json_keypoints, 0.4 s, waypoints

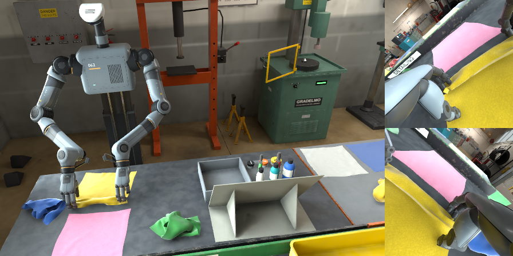R 589 -191 836, 1 -1 -100, 100 -5 1, 57, tips 17 10 123, 27 87 123, 6 81 124, -13 40 66. L 595 32 836, 1 0 -100, -100 5 -1, 57, tips 17 -10 123, 27 -86 123, 6 -81 124, -13 -41 66. Base. Camera 1659 219 1782, -86 14 -50, 18 98 -4
{"right": {"points": [588.3, -190.5, 956.2, 550.4, -189.2, 836.0, 627.6, -193.4, 836.5], "thumb": [17.1, 10.1, 123.4], "index": [27.3, 87.0, 122.7], "middle": [5.6, 80.7, 124.2], "ring": [-13.1, 39.9, 66.2]}, "left": {"points": [593.9, 31.7, 956.3, 556.4, 33.9, 836.1, 633.2, 30.1, 836.6], "thumb": [17.1, -10.0, 123.4], "index": [27.1, -85.6, 123.2], "middle": [5.6, -81.2, 124.2], "ring": [-13.2, -40.6, 65.8]}, "base": [0.0, 0.0, 0.000]}

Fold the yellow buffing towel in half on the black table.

{"right": {"points": [594.7, -191.1, 955.3, 556.3, -189.9, 835.1, 634.2, -194.1, 835.5], "thumb": [17.1, 9.8, 123.5], "index": [27.1, 83.8, 124.3], "middle": [5.6, 85.0, 124.3], "ring": [-13.5, 39.6, 65.9]}, "left": {"points": [600.5, 31.3, 956.4, 563.1, 33.5, 836.2, 639.3, 29.8, 836.6], "thumb": [17.1, -10.9, 123.2], "index": [26.5, -83.2, 124.8], "middle": [5.6, -82.7, 124.3], "ring": [-13.3, -40.7, 66.3]}}
